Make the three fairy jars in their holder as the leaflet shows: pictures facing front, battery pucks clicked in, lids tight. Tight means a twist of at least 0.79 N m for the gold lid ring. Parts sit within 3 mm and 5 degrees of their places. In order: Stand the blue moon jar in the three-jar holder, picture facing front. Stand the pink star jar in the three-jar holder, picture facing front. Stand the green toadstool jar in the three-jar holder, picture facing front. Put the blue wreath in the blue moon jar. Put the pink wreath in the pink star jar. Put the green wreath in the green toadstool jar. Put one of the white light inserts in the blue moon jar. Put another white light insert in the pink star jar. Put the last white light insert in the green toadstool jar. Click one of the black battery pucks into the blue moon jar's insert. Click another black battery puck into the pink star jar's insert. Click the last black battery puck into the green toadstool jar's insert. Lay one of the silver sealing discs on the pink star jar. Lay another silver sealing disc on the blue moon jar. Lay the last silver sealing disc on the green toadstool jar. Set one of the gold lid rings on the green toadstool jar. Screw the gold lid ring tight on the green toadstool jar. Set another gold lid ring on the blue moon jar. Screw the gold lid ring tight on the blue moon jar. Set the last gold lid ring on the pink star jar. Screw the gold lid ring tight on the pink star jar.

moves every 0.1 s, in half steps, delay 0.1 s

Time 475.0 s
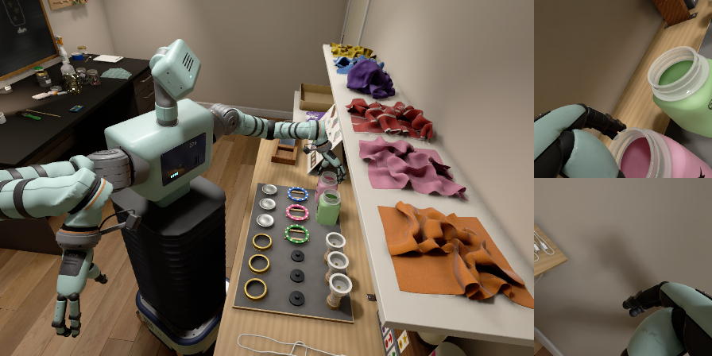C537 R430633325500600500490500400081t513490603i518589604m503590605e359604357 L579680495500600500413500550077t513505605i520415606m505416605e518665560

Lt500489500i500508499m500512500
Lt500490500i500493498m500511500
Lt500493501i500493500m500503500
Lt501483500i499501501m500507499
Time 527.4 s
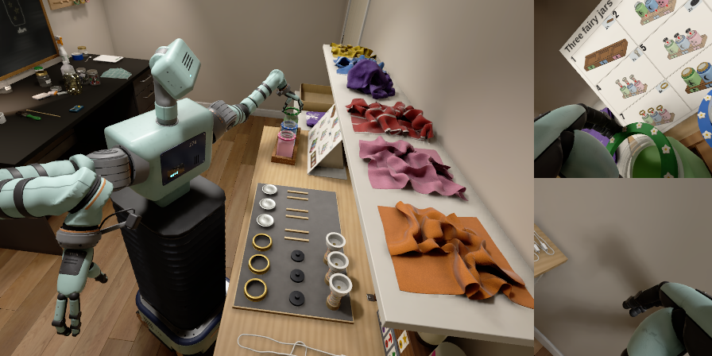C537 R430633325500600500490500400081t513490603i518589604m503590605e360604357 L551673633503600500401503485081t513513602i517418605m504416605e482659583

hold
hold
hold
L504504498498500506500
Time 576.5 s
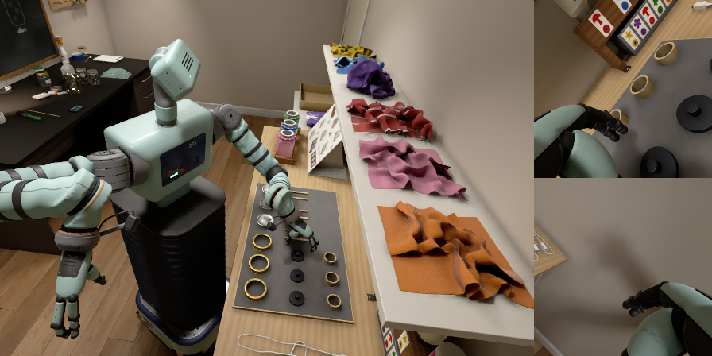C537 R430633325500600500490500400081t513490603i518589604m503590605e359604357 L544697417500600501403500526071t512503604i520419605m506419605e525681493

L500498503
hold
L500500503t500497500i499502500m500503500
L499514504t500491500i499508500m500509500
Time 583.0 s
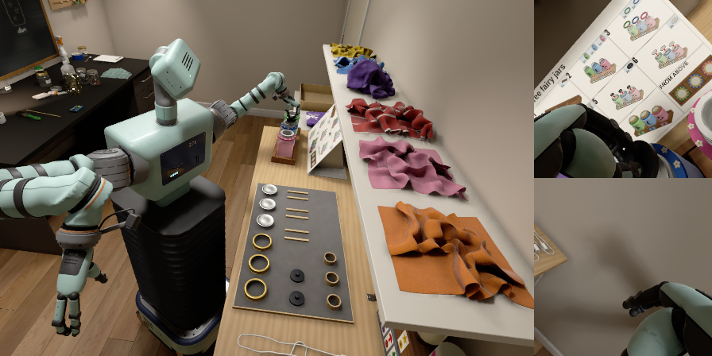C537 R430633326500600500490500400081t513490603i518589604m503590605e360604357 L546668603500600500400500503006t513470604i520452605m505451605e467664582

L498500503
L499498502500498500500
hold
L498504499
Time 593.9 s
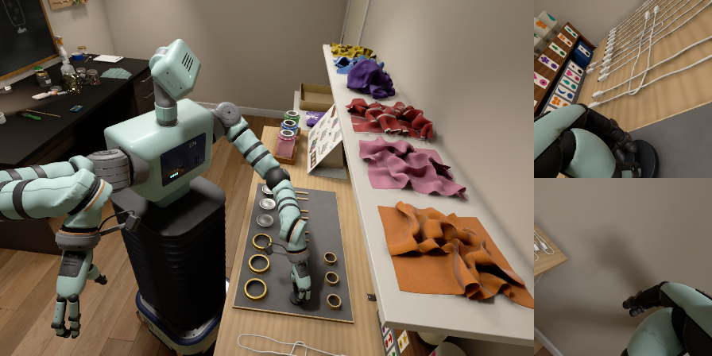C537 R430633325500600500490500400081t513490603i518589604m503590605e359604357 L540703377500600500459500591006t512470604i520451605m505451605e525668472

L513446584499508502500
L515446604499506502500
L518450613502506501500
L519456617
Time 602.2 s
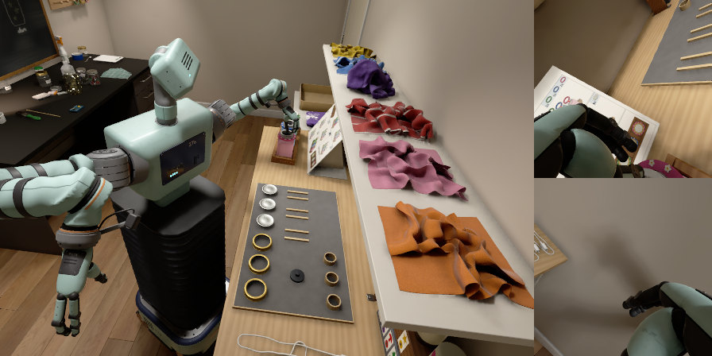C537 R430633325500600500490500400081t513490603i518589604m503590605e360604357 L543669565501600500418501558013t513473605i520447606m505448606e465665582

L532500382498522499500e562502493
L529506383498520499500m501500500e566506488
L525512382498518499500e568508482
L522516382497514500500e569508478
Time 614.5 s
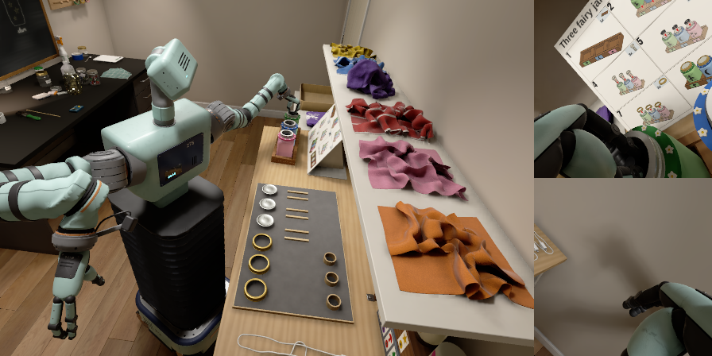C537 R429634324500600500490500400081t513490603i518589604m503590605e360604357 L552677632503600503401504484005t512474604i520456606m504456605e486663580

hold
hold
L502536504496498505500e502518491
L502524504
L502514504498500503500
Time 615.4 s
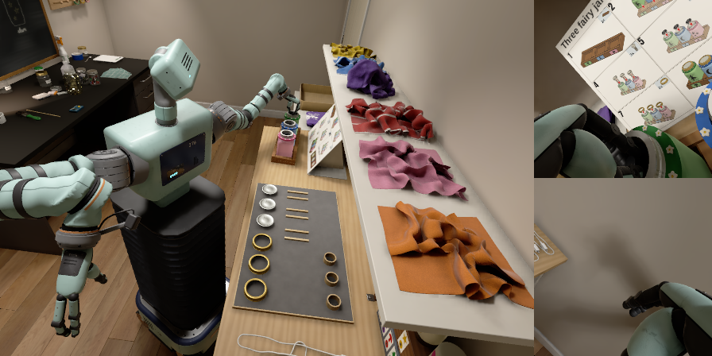C537 R430633325500600500490500400081t513490603i518589604m503590605e360604357 L552676633504600503401504484005t512474604i520456606m505456606e485664580

L497496500500500500500
Lt501492498m500504498
Lt501494499i499505498m500503498
hold
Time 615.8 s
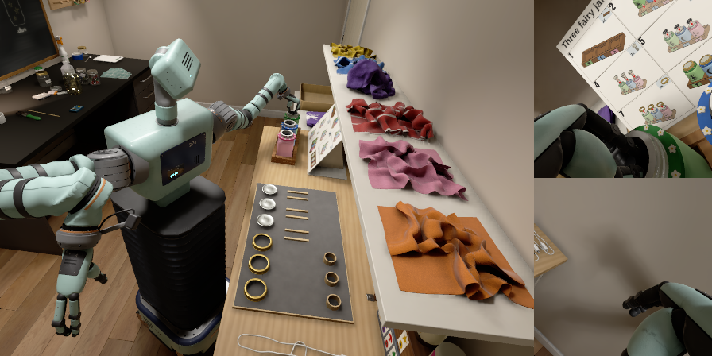C537 R430633325500600500490500400081t513490603i518589604m503590605e360604357 L552676633504600503401504484005t512474604i520456606m505455605e485664580

hold
L500498497t501493498
hold
hold
hold
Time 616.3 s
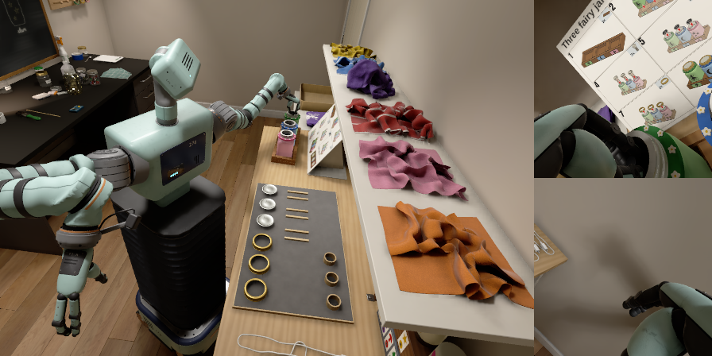C537 R430633325500600500490500400081t513490603i518589604m503590605e360604357 L552676633504600503401504484006t513474604i521456606m505455606e485664580

hold
Lt501495499i498504499m500503499
Lt500498500i499501500m500501500
Lt500501500i500499500m500499500
L498500499t500501500m500498500
Lt500502500i500498500
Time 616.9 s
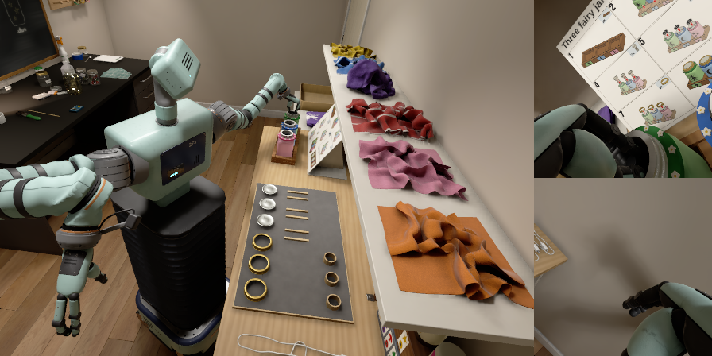C537 R430633325500600500490500400081t513490603i518589604m503590605e360604357 L552676633504600503401504484007t513474604i521454606m505454606e485664580

Lt500503500m500497500
Li500498499m500497499
Lt500503500m500497499
Lt500504500
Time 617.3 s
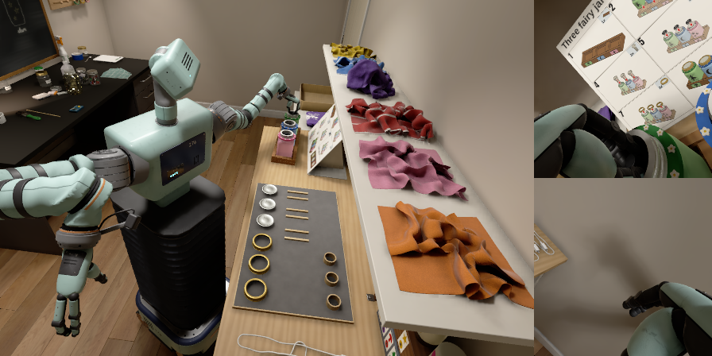C537 R430633325500600500490500400081t513490603i518589604m503590605e360604357 L551676633504600503401504484010t513475604i521452606m505453605e485664580

Lm500496500
L500496500499500502500t500505500
L497482500496504505500t500506500
L496468499494508508500t500506501
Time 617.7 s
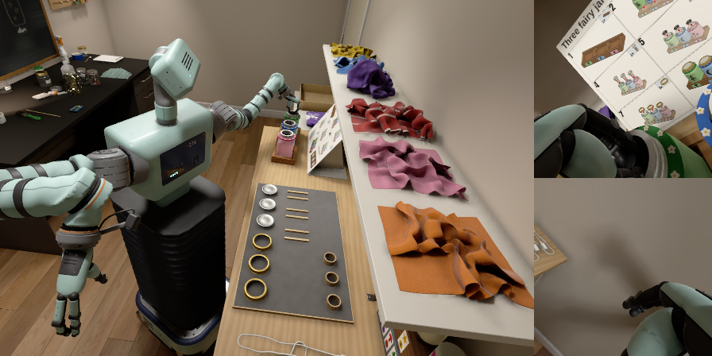C537 R430633325500600500490500400081t513490603i518589604m503590605e360604357 L551676633503600503401504484013t513477604i521451606m505451605e485664580

L494468488496524505500t500500501i500498500m500497500
L494472472498542499500t500496501i499496500m500498500
L492474453498550499500t500494500m500499500
L488476434500552500500t500494500i499498500
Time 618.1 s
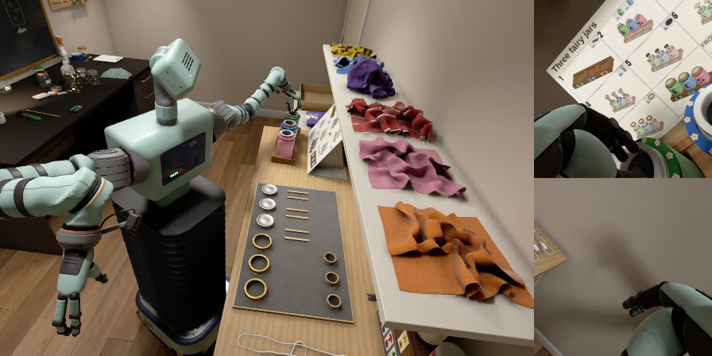C537 R430633325500600500490500400081t513490603i518589604m503590605e360604357 L551670628501600500400501507017t513478605i521449605m505447605e486658582

L487480416500552500500
L486486402498554499500t500498500
L483490395497554500500e472514500
L483496390499554502500e473514499
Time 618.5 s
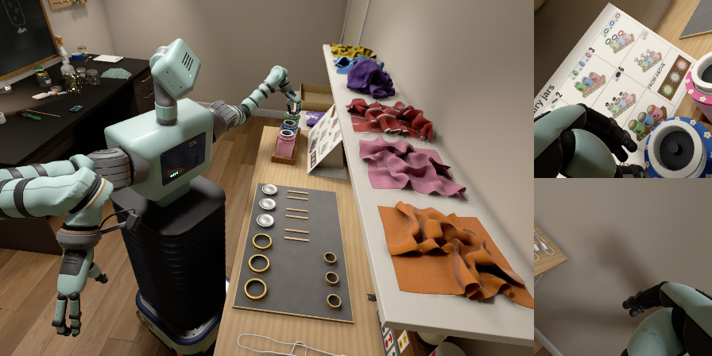C537 R430633325500600500490500400081t513490603i518589604m503590605e360604357 L548666609502600500411501546013t513473604i520448605m505448605e482660583

L482502384499554502500e472512500
L482506381496554502500e476512499
L482510381496552502500
L482514381497552500500
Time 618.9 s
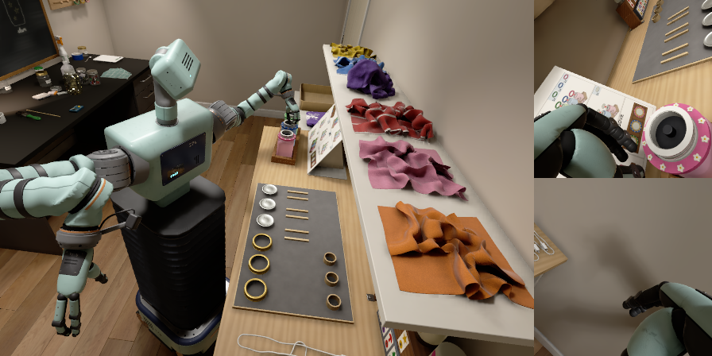C537 R430633325500600500490500400081t513490603i518589604m503590605e360604357 L544667584501600500436500577013t513473604i520448605m505448605e476663582

L480516380497550500500e487502500
L480518380496550502500e497506498
L481522383496550502500e513516490
L481524383497548500500e522522485
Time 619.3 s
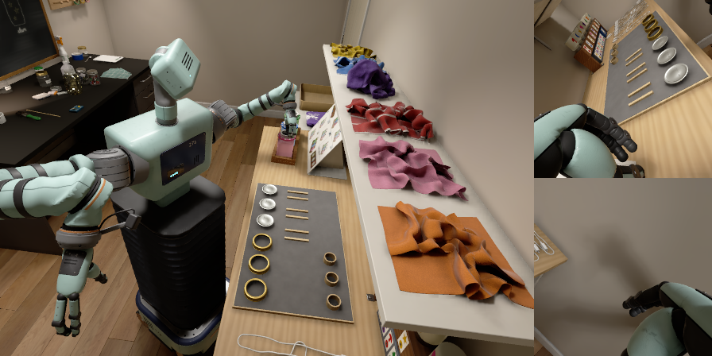C537 R430633325500600500490500400081t513490603i518589604m503590605e360604357 L540672558500600500470500595013t513473604i520448605m505448605e474664582

L479526381497546500500e529524482
L478526383497546500500e537526479
L477526385497546500500e544526474
L477528385497544500500e550528468
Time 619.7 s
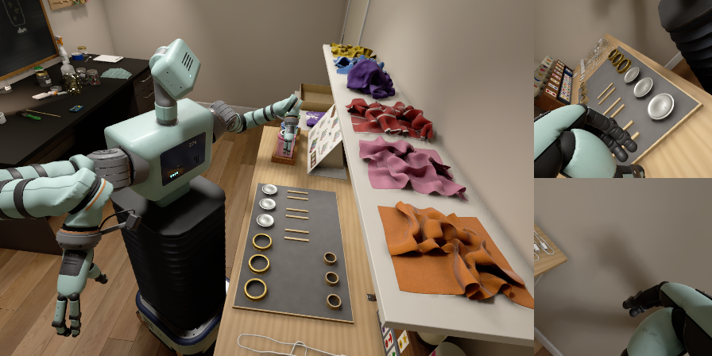C537 R430633325500600500490500400081t513490603i518589604m503590605e360604357 L536678533500600500506500600013t513473604i520448605m505448605e481669578

L475528386497542500500e555530462
L474528385497542500500e560530456
L471526385497542500500e562530447
L470528387498540499500e564532438
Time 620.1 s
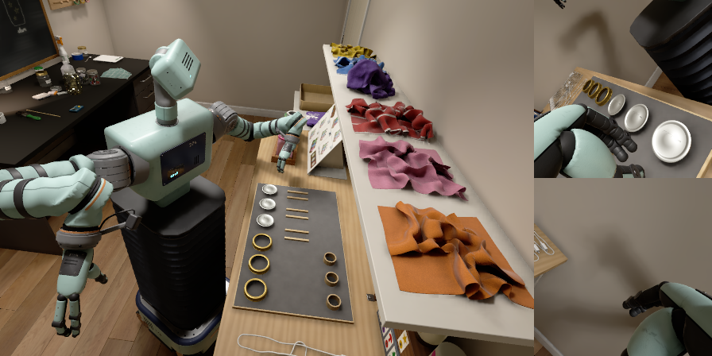C537 R430633325500600500490500400081t513490603i518589604m503590605e360604357 L531685507499600499537501593013t513473604i520448605m505448605e493675570

L467528387498540499500e563532427
L465526386497538500500e560534418
L464524387497536500500e554534410
L462526391497536500500e547534402
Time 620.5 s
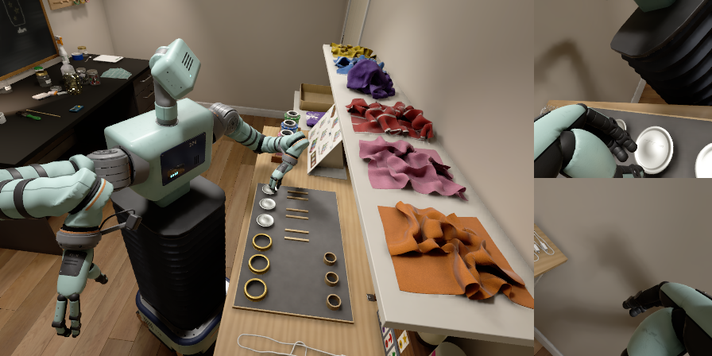C537 R431633325500600500490500400081t513490603i518589604m503590605e360604357 L524692483499600500563501577013t513473604i520448605m505448605e507682555

L461524395497532500500e535530400
L464520403497528500500e524526405
L471514426498522499500e512518423
L479508453498514499500
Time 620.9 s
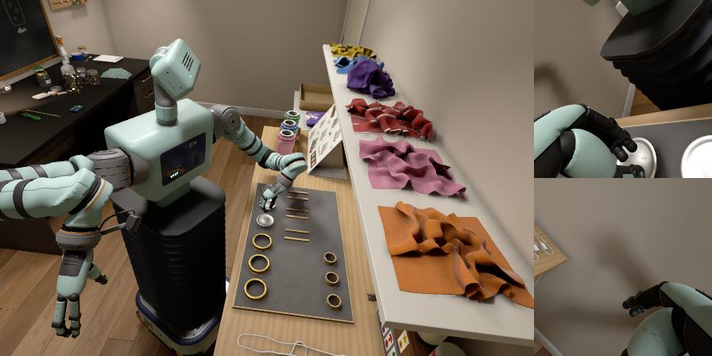C537 R430633325500600500490500400081t513490603i518589604m503590605e359604357 L517697461498600500580501560013t513473604i520448605m505448605e516688534

L489502479
hold
L499498502
hold
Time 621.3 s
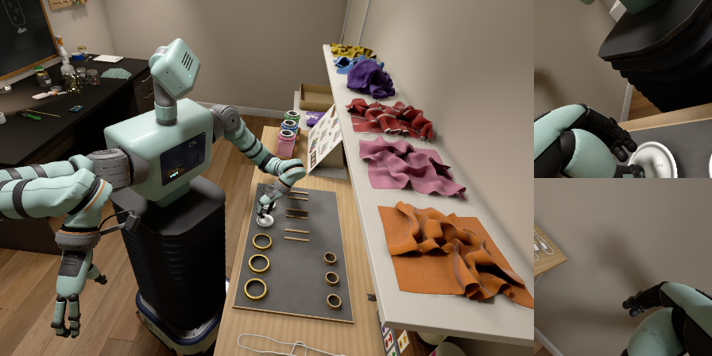C537 R430633325500600500490500400081t513490603i518589604m503590605e359604357 L515698456499600500582501557013t513473604i520448605m505448605e516689527

hold
hold
hold
L500498503
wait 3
Lt500501500i500498500
Lt500509501i500489502m501494501
Lt500522502i500476502m500482503
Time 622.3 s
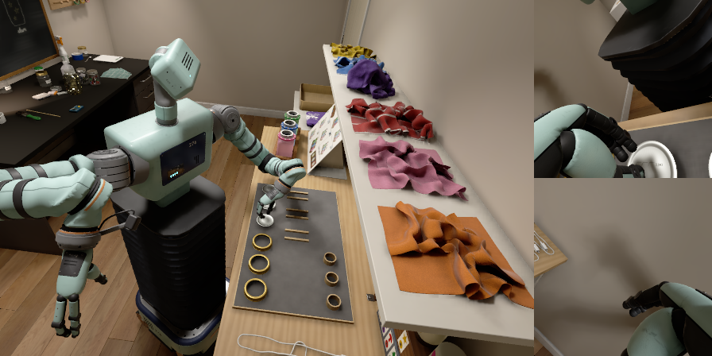C537 R430633325500600500490500400081t513490603i518589604m503590605e359604357 L515698456499600499582501557014t513474604i520447605m505448605e516689528

Lt500531500i498469500m499475503
Lt500529498i498474497m498474501
Lm498478497
Lm499486497
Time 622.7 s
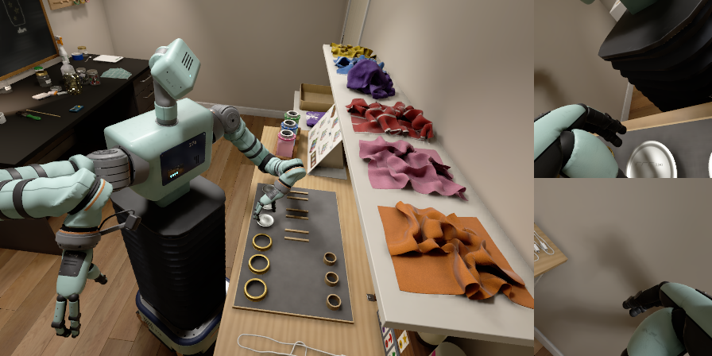C537 R430633325500600500490500400081t513490603i518589604m503590605e359604357 L515698456499600499582501557074t513504605i519415605m504421608e516689528

Lt500504499
hold
Le508494506
Le520480516
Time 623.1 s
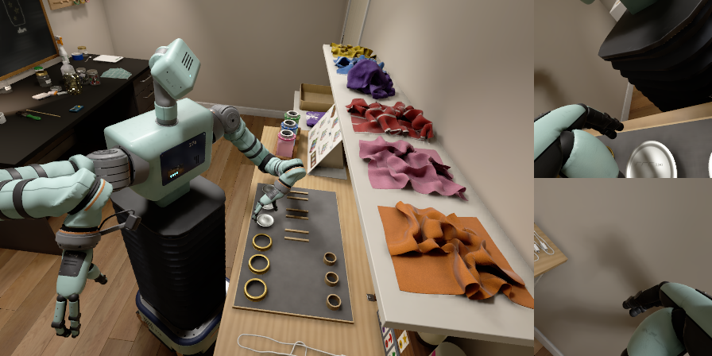C537 R430633325500600500490500400081t513490603i518589604m503590605e359604357 L515698456499600499582501557081t513510603i518411604m503411605e516689528

Le529468525
Le529464525
hold
hold
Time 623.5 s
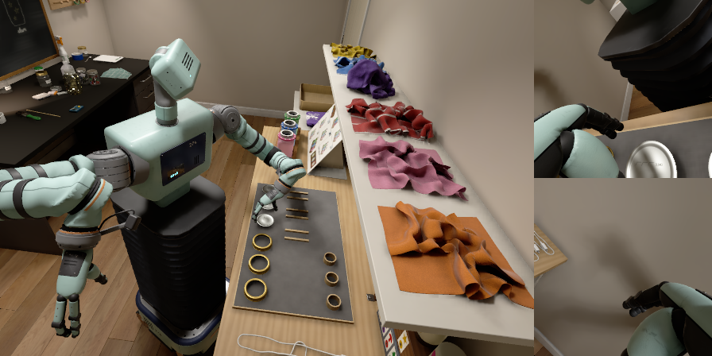C537 R430633325500600500490500400081t513490603i518589604m503590605e359604357 L515698456499600500582501557081t513511603i518411604m503411605e522683532

hold
L500516503t500495501i500505501m500505500
L500534503
L500534503
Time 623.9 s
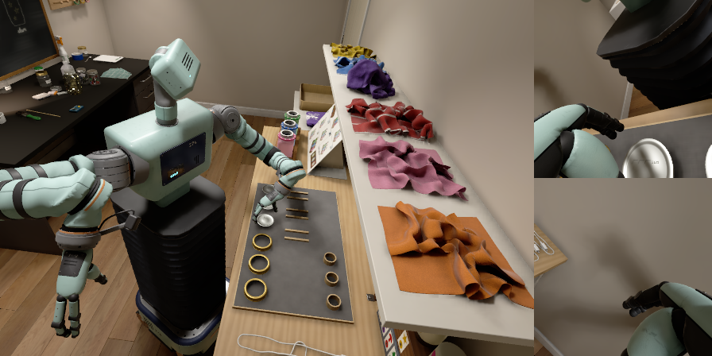C537 R430633325500600500490500400081t513490603i518589604m503590605e359604357 L515701456499600499582501557081t513508604i518414605m503413605e521683533

L500528503t500492502i499504501m500501500
L500516503t500499500i499500500m500501500
Li500499500
hold
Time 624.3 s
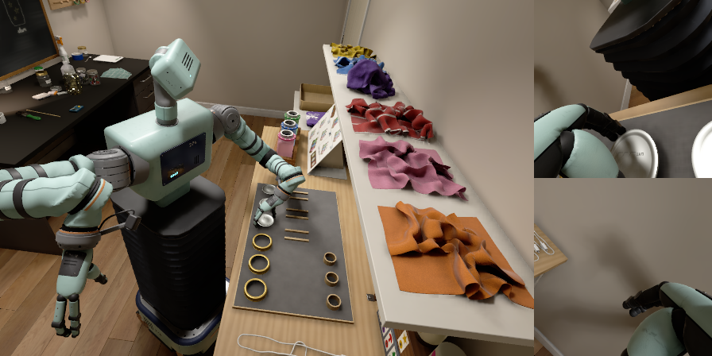C537 R430633325500600500490500400081t513490603i518589604m503590605e359604357 L515707457498600499582502557074t513503605i517418606m503415605e517686533

hold
Lt500497500i500502500m500502500
Lt500494500i500504500m500505500
L499498502i500504500
Li500503500m500505500
Li500503500
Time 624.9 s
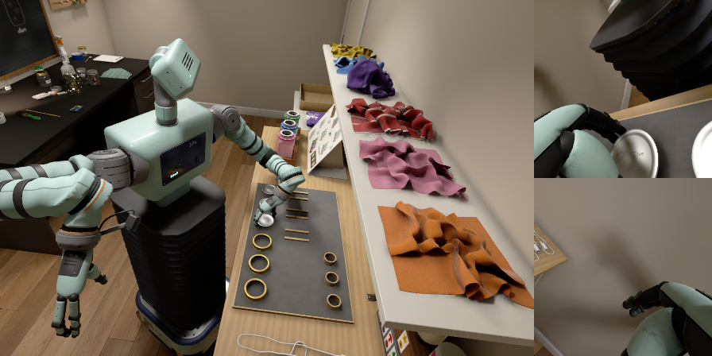C537 R430633325500600500490500400081t513490603i518589604m503590605e359604357 L515707456499600499582501557066t513499604i518420606m503420605e517687533

Lt500495500i500502500m500501500
Lm500501500
L499494502t500494500i500501500
L499490502i500503500m500502500
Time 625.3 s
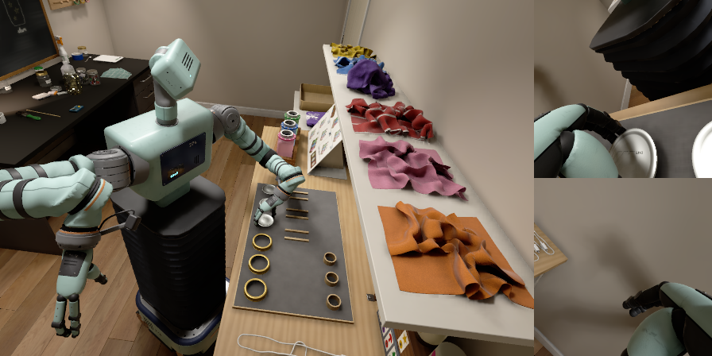C537 R430633325500600500490500400081t513490603i518589604m503590605e359604357 L515707456499600499582501557063t513497604i518421606m503422605e517687533

L500486503t500497500i500502500
L500484503
L499488502t500498500
Li500501500m500500499
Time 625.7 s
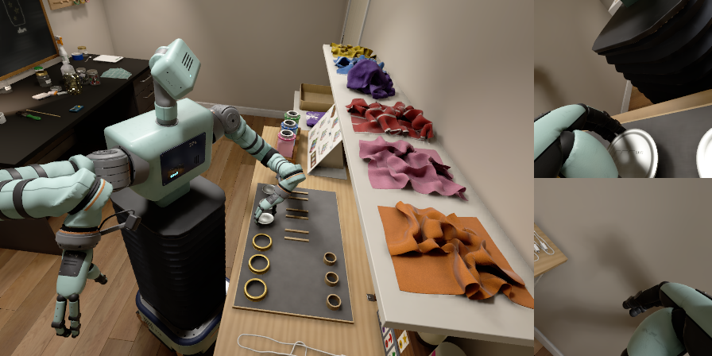C537 R430633325500600500490500400081t513490603i518589604m503590605e359604357 L516704457499600499582501557062t513496604i518421605m503423605e519685533

Lt500499500
Lm500499500
L500496503m500500501
L503484510500494500500
